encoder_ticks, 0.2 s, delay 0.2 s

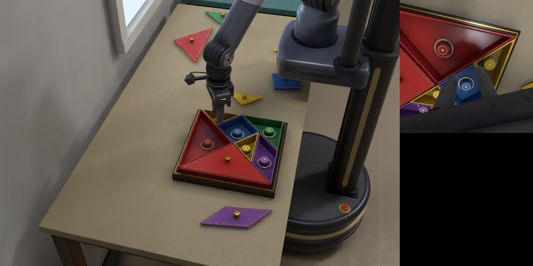R joints -59 53 82 0 45 30, 310 424 100, 0 0 -100, 49 -87 0, 36. Torso joints 582. Base. Camera 55 1515 1075, 20 -70 -68, -97 -26 -2
1371,2648,2980,2047,2561,2394,36,582,0,0,2048

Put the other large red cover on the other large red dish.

1495,2593,3107,2046,2490,2113,36,582,0,0,2048
